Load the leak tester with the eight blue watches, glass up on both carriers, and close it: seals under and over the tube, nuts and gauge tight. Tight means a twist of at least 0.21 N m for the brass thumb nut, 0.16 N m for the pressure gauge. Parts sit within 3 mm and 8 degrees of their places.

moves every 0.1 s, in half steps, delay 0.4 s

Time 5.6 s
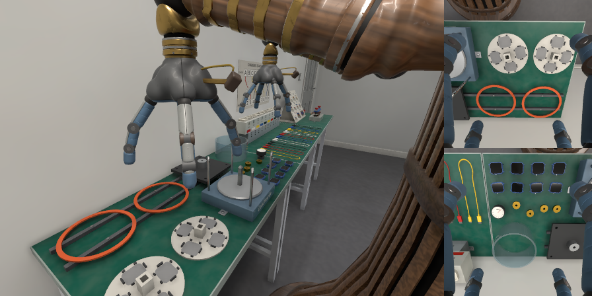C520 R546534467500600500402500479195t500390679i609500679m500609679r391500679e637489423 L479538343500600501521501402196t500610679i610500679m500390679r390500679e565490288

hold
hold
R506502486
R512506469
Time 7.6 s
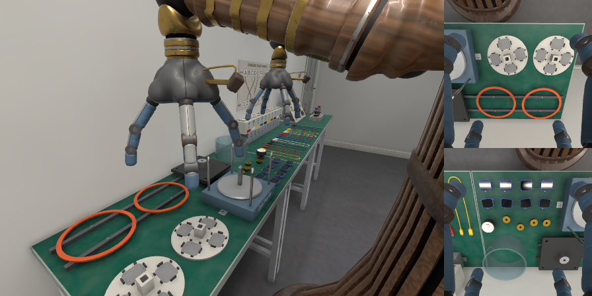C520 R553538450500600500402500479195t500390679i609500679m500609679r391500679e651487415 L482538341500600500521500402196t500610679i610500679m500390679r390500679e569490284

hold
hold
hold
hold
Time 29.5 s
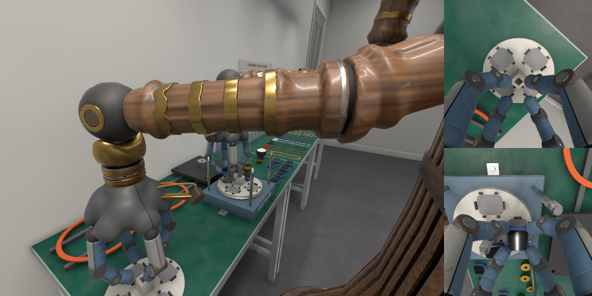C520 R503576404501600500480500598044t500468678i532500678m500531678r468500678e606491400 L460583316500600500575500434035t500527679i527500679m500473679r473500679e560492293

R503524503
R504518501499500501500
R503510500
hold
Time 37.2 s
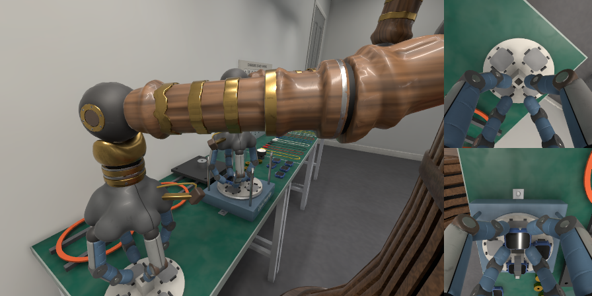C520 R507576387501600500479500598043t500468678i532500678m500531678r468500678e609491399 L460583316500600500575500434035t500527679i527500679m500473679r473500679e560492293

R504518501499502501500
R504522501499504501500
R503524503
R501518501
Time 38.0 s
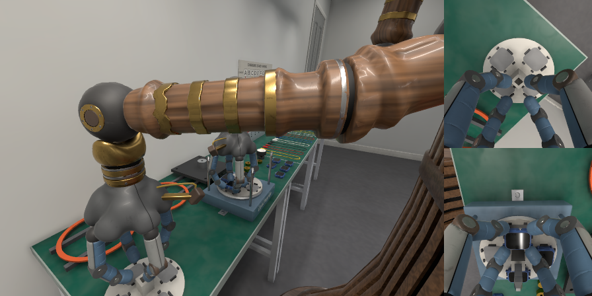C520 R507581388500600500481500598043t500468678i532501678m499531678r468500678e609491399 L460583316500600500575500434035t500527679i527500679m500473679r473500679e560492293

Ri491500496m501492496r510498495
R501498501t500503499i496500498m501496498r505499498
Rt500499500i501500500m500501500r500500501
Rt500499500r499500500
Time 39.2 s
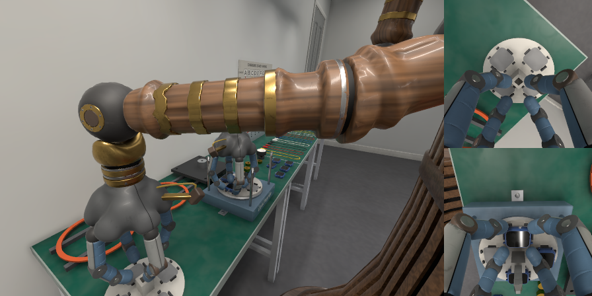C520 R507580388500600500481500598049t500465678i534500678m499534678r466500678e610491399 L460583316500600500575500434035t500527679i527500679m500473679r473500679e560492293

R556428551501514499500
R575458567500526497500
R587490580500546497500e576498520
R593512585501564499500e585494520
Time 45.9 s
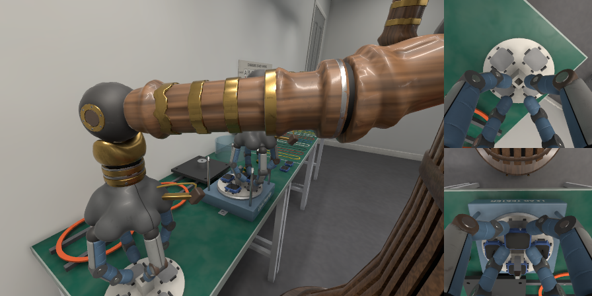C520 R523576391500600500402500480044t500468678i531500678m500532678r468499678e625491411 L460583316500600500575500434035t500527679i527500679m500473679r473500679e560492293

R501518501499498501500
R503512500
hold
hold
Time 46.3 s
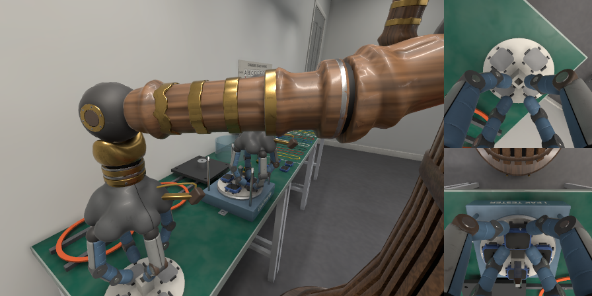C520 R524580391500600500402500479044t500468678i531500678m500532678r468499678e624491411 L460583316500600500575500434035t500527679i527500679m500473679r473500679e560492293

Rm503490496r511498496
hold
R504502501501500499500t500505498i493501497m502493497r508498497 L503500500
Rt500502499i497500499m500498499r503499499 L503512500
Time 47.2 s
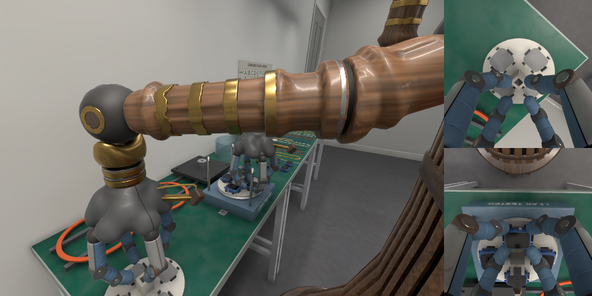C520 R523583391500600500402500478045t500467678i532499678m500532678r468499678e624491411 L460585316500600500575500434035t500527679i527500679m500473679r473500679e559492293

R501482501m500503501r498500500 L501508501t500492500i492500500m500508500r508500500
R503466500t500501500 Lt500495500i497500500m500503500r503500500
R504438501t500499500i501500500m500503500e506498514 L503500500t500496498i493500497m500507497r507500497
R504410501500502500500i502500500m500502500r499501500 Lt500494496i490500494m500510494r510500494
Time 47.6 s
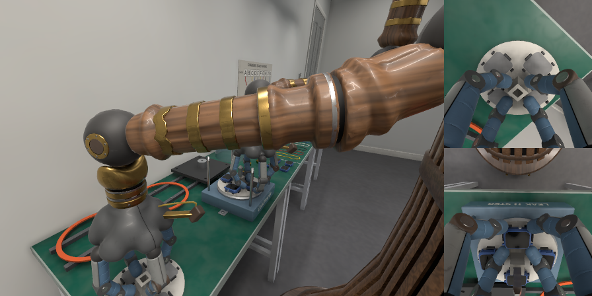C520 R523583391500600500402500478047t500465678i534499678m500532678r467499678e624491411 L460593316500600500576500435035t500527679i527500679m500473679r473500679e557492294

R506394506r499501501 Lm500509495
R510392516499502499500t500499501m500501501r499501501 Lt500496498i494500497m500505497r506500497
R518410535499504499500r499500501 Lt500496498i493500497m500506497r507499497
R528438557 L503494500
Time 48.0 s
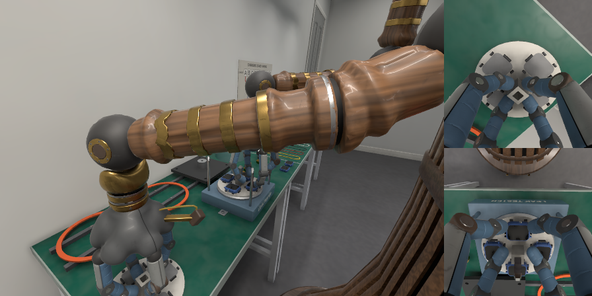C520 R524574391500600500402500478050t500465678i534500678m500535678r465499678e625491412 L460594316500600500576500435024t500522679i522500679m500479678r479500678e557492294

R539472579501502499500i501500501e535492536 L503480500
R549502598501504499500e548488546 L504462504r506500497
R555528604e555484541 L510436516
R552544604500504500500e555482536 L521412530500498500500t500495498i492500496m500507497r507500497
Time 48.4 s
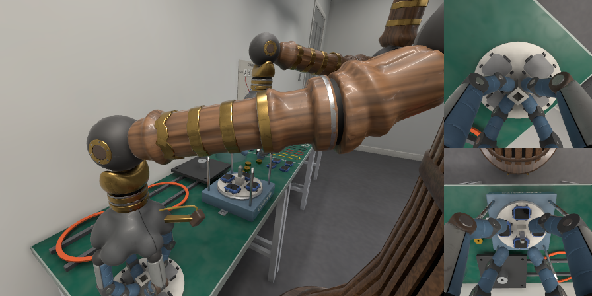C520 R526550397499600500402499480054t500463679i536500678m500536679r464500679e630490416 L460594316500600500576500435020t500520677i520500677m500481677r481500677e557492294

R550552599500506500500e549482533 L538410553500496500500t500494497i490500495m500509496r509500495
R550556596 L550418574t500493497i489500494m500510495r510500495
R547558596500504500500 L560432587500496497500t500493496i488500494m500511494r511500494
R547560596 L563444595500494497500
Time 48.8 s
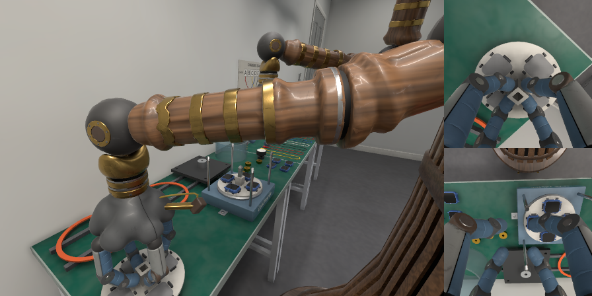C520 R535551415500600500402500482054t500463679i537500679m500536679r464500679e639488424 L461585317500600500576500435020t500520677i520500678m500481677r481500677e560492293

R546560595501502501500e528486520 L564452599
R545558591501504501500e523488520 L564452599501496499500
R536556571 L567452599501494499500
R528554548 L567452599501494499500
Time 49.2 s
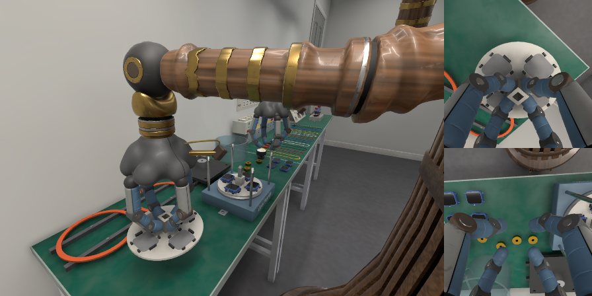C520 R547566440501600499401500486054t500463679i537500679m500536679r464500679e650484430 L473566335499600500578500437020t500520677i520500677m500481677r481500677e567491289

R517544526 L566454598501496499500
R507528510 L566458598501496499500
R500512500 L569466601500496497500
R500502497 L567476602500496497500
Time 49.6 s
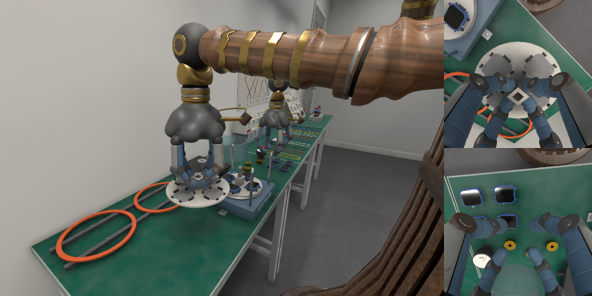C520 R555580459500600499401500488054t500463679i537500679m500536679r463500679e652483433 L487555358499600500580500441020t500520677i520500677m500481677r481501677e566491290

L562500594501496499500
L555526581
L539550557501498499500
L522564531
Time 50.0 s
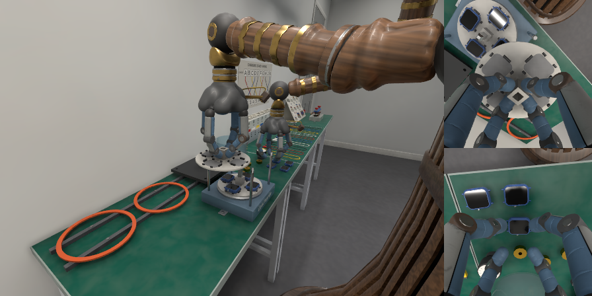C520 R557585461500600499401500488054t500463679i537500679m500536679r463500679e652483432 L502547381499600499582500443020t500520677i520500677m500481677r481501677e560492298

L510554513504498499500
L504536501i489501494r511500494
L501518496
hold
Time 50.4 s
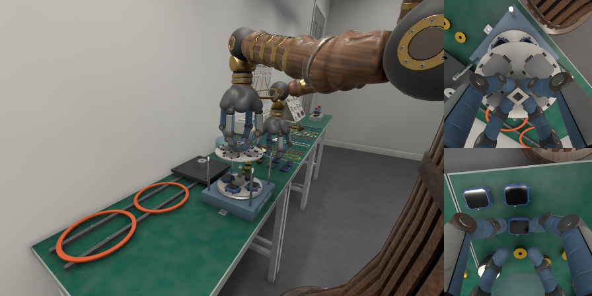C520 R557585461500600500401500488054t500463679i537500679m500536679r463500679e652483432 L513554397500600498584499445020t500520677i520500677m500481677r481501677e555492303

hold
hold
hold
hold
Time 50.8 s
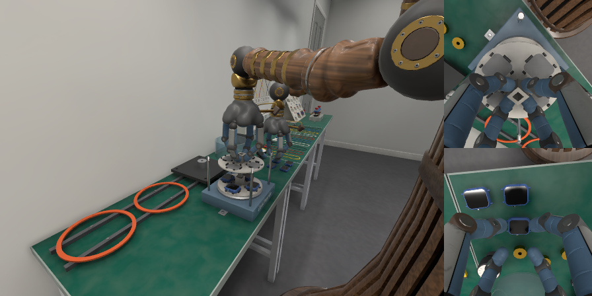C520 R557585461500600500401500488054t500463679i537500679m500536679r463500679e652483432 L513561398500600500584500446020t500520677i520501677m500481677r481501677e556492303

R497498494 L499498496
hold
L499498496
hold
hold
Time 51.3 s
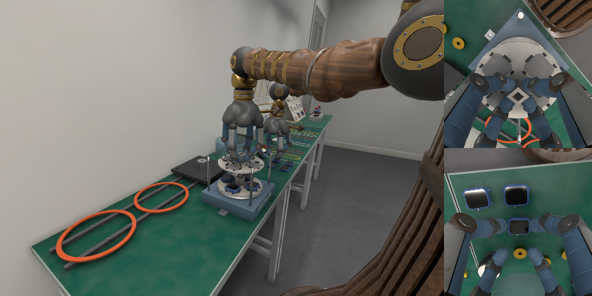C520 R557585461500600500401500488054t500463679i537500679m500536679r463500679e652483432 L513561398500600500584500446020t500520677i520501677m500481677r481501677e556492303

L503504497
L504508496
L503516497
L500524497500500500500
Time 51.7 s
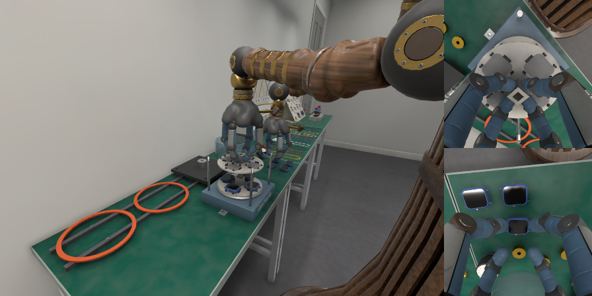C520 R556585461500600500401500488054t500463679i537500679m500536679r463500679e651483432 L513561398500600500584500446020t500520677i520501677m500481677r481501677e556492303

L500530497
L501534496
L501528499
L501522499
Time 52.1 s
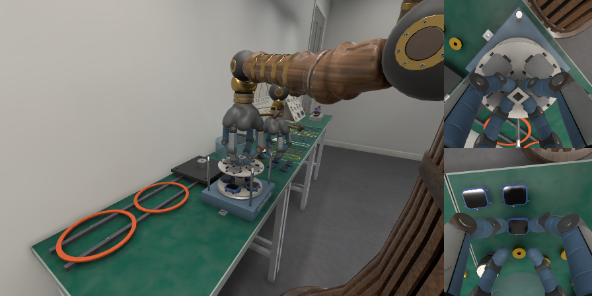C520 R556585461500600500401500488054t500463679i537500679m500536679r463500679e651483432 L514565398500600500584500446020t500520677i520501677m500481677r481501677e556492303

L503514497
L503508497
hold
Lt500494497i489502495m501511495r512501494
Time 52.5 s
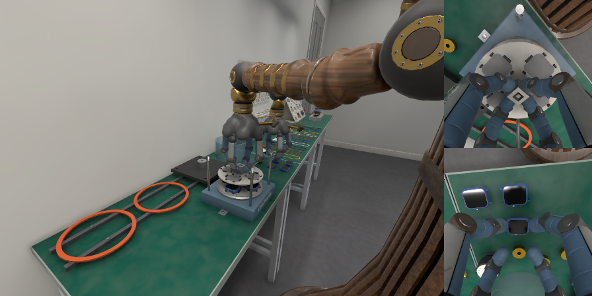C520 R556585461500600500401500488054t500463679i537500679m500536679r463500679e651483432 L513572398500600499584500446019t500520677i520501677m500481677r481501677e556492303

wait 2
R503512497 Lt500497498i495501497m500505497r506500497
R503526497501502501500 L501498499t500499500i500499500m500500499r500499500
R501536496 Lt500501500i501500500m500499500r499500500
R501540496e483506497 Lt500501500i502500500m500498500r499500500
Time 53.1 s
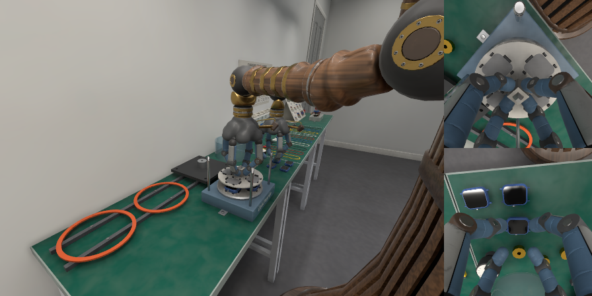C520 R556585461500600500401500488054t500463679i537500679m500536679r463500679e651483432 L513573398500600500584500446019t500520677i520501678m500482677r481501677e556492303

R501530496501500499500e486504500 L500496497t500502499i502500499m500498499r498500499
R500518497t500503500i496500500m500497500r503500500 L500494497t500503499i503500499m500497499r498500499
R500512497t500509500i491500500m500491500r509500500 L500482497t500507500i507500500m500493500r492500500
R501508499t500504499i497500499m500497499r503500499 L500466497t500506501i507500501m500492502r492500501
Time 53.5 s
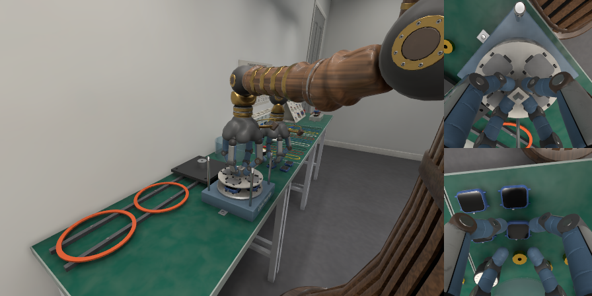C520 R557591461499600500401499488054t500463679i537500679m500536679r463500679e650484431 L514573398500600500584500446022t500521678i521501678m500480677r480501678e556492303

R503506500t500504498i492501497m500493497r507500497 L493442493500496500500t500505502i506499502r493500502
R503508500t500506496i488501494m500488494r510500495 L483424489500492500500t500504501i505499501m500494501r495499501
Rt500508496i486501494m500486494r513500494 L463422483499488499500t500509501i510500501m500490501r491499501
Ri487501495 L442434473499486499500t500513500i514500500m500486500r486500500
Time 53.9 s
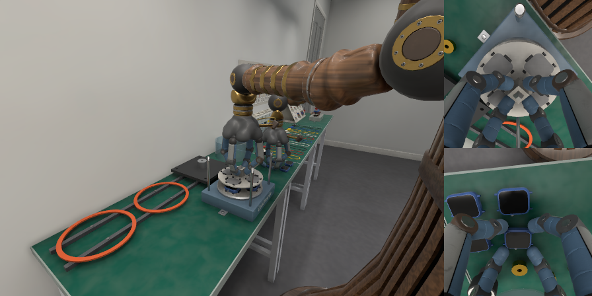C520 R557596460500600500401500488046t500468680i534499680m500533680r467500680e648484430 L514570398500600500584500446033t500527677i526501677m500475677r475501677e556492303

Rr512499495 L420458461499482501500t500517500i517500500m500483500r483500500
L403480450499478501500t500517500i518500500m500482500r481500500
L396502446499476499500t500518500i519500501m500481501r481500501
L393518446499474499500t500517500i519500501m500481501r481500501
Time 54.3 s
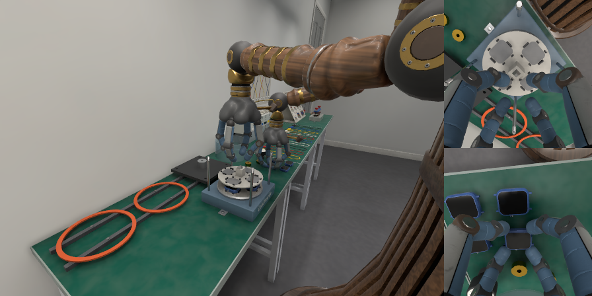C520 R557596460500600500401500489043t500469678i532499678m500532678r469500678e647485430 L508555395500600500588500452050t500535679i534500679m500466678r466500678e555492303

L396526448499472501500t500517500i519500500m500481500r482500500
R503500500 L398532448500472503500t500517500i518500500m500481500r482500500
R503484500 L398536448500472503500t500518500i518500500m500481500r482500500
R500460497501504501500 L398536448500472503500t500518500i518500500m500482500r481500500
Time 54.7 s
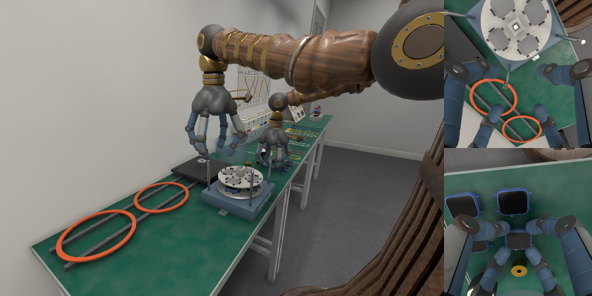C520 R557596460500600500401500488043t500469678i532499678m500532678r469500678e647485430 L486552384501600500595499467094t500557679i556500679m500444679r444500679e551492305

R496426490500518500500 L400536450500472503500t500518500i518500500m500482500r481500500
R492400480500534500500e517498489 L401536448500474503500t500517499i518500499m500482499r482500499
R476394459500550500500e502506473 L400536447500476503500t500516499i518500499m500483499r483500499
R459402439499564499500e478518455 L400538447500478503500t500510500
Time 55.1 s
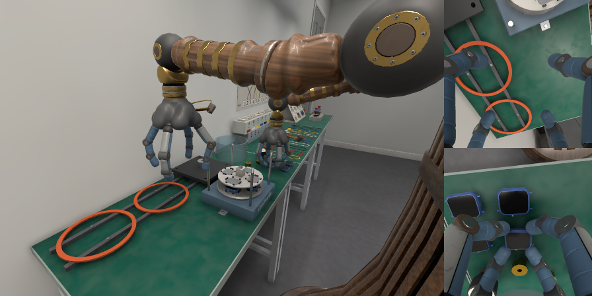C520 R557594461500600500401500489043t500469678i531499678m499531678r469500678e650484431 L462560373501600500599499489140t500580679i579500680m500421679r421500679e542491309

R444424420499572499500e456524447 L400538450500480503500m500494500
R436448406499576499500e444524446 L406536453500484503500t500502500
R431468402499578499500e438522449 L425538461500490503500
R431482399500576500500e435520454 L445540473500494503500
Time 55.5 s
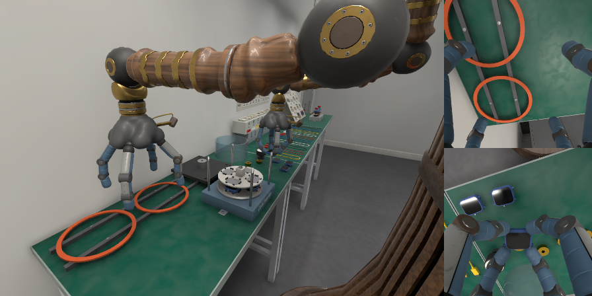C520 R554576456499600501401499513043t500469678i531499678m499531678r469500678e653484427 L443568363501600499600499507179t500599679i599500679m500401679r401500679e532489312

R431490396500572500500e432516460 L468534484501496504500
R430494398499568499500e428514461 L487526493t500499500
R438502406497556500500m502488495r512498495 L501516499
R450514423499540501500
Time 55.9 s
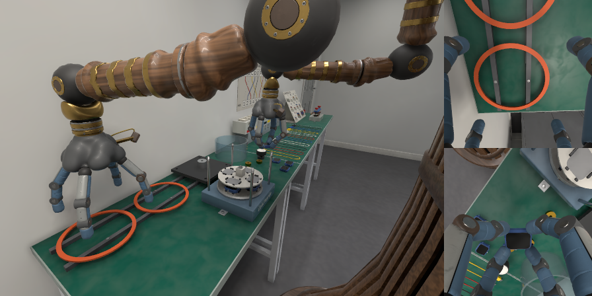C520 R538563434499600501430499571043t500469678i531499678m499531678r469500678e640490414 L421578352501600500598499519191t500605679i605500679m500395679r396500679e514483317

R468522450500524500500 L503498503499500501500
R486526477500512500500 L501498501
R497520494499506501500
hold
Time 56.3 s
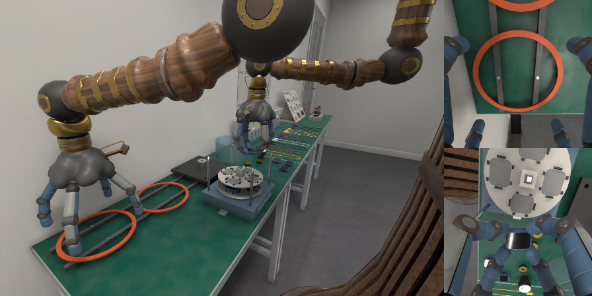C520 R523563413500600500470500596043t500469678i531499678m499531678r469500678e626492407 L418584351500600500598500521190t500604679i605500679m500395679r396500679e512482317

hold
hold
hold
hold
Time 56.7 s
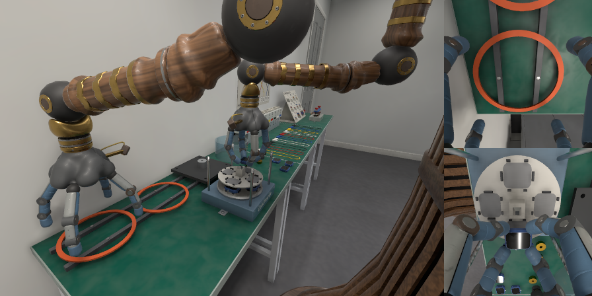C520 R520568407501600500480500598043t500469678i531499678m500531678r469500678e624492405 L417584351500600500598500521190t500604679i605500679m500395679r396500679e512482318

hold
R506500503 L503496503
L504496504
L504498501
hold
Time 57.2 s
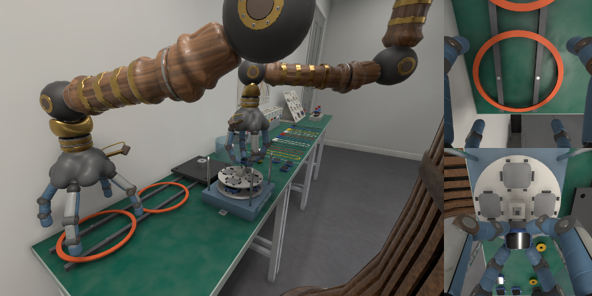C520 R520568408500600500480500598043t500469678i531499678m500531678r469500678e624492406 L417584351500600500598500521190t500604679i605500679m500395679r396500679e512482318

hold
R503508500
R503520500501502501500
R503526500
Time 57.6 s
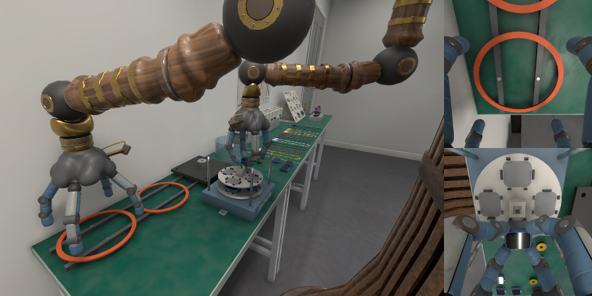C520 R520568408500600500480500598043t500469678i531499678m500531678r469500678e624492406 L418583351500600500598500521190t500604679i605500679m500395679r396500679e512482318

R503524500499502501500
R503518500
R503510500
hold
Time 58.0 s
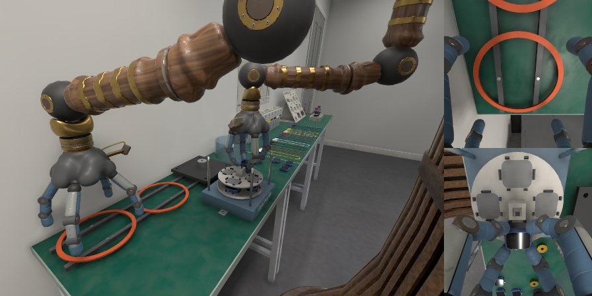C520 R520572408500600501480499598043t500469678i531499678m500531678r469500678e624492406 L418584351500600500598500521190t500604679i605500679m500395679r396500679e512482318

R503500500
hold
hold
R503498500t500506498i491501497m501491497r509498497
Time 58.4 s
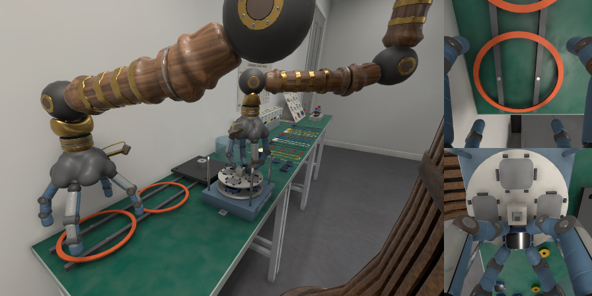C520 R520575408500600500481500598043t500469678i531499678m500531678r469500678e624492406 L418584351500600500598500521190t500604679i605500679m500395679r396500679e512482318

Rt500502499i497500499m500497499r503499499
R501498499t500499500i501500500m500501500r499500500
Rt500499500m500501500
R503496500t500498500i502500500m500502500r498500500
R503494500
R503482500
R504468501t500499500i502501500m501502500r498500500
R510446507t500498500i502501500
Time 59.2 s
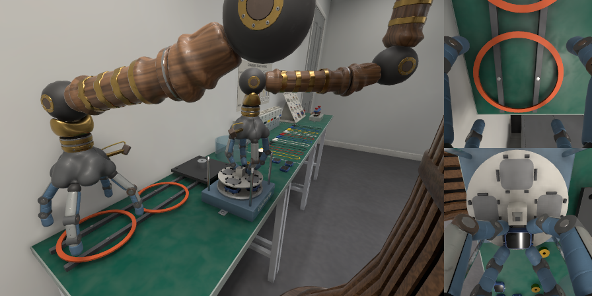C520 R520575408500600500481500598047t500467678i533499679m499533678r467500678e625492406 L418584351500600500598500521190t500604679i605500679m500395679r396500679e512482318

R518430513i502501500m501502500r498500500
R535438530
R556458548e544494521
R576482566e562490529
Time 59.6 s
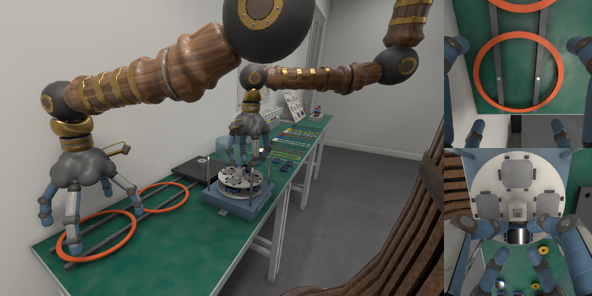C520 R521569408499600500481500598050t500465678i535499679m500535678r465500678e626492406 L418584351500600500598500521190t500604679i605500679m500395679r396500679e512482318

R587506577500502500500e573486526
R590524580e575484522
R591534578e571482520
R589540576e566480516
